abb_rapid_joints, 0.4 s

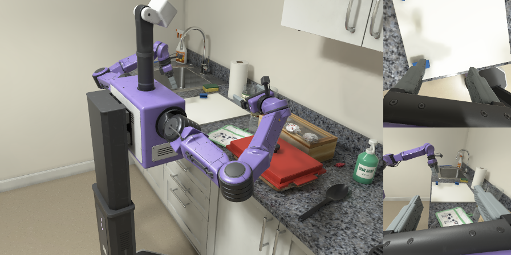R joints 145 97 51 129 150 57 -97, 397 -174 342, 18 98 -7, 95 -15 29, 94. L joints 136 104 63 110 57 110 -51, 431 493 163, 33 -15 -93, -40 -92 1, 75. Torso joints 779. Base. Camera -446 -1153 823, 47 76 -45, 86 -51 3
T_ROB_R: MoveAbsJ [145.2,97.0,50.6,128.6,150.0,56.8,-96.8], vmax, fine, tool0;
T_ROB_R: g_MoveTo 94.0;
T_ROB_L: MoveAbsJ [136.4,104.4,62.9,109.5,56.7,109.9,-50.8], vmax, fine, tool0;
T_ROB_L: g_MoveTo 75.2;
Set_torso [779.2];
Set_base [0.0,0.0,0.0];

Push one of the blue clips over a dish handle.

T_ROB_L: MoveAbsJ [135.3,115.3,61.6,110.1,48.9,101.8,-38.6], vmax, fine, tool0;
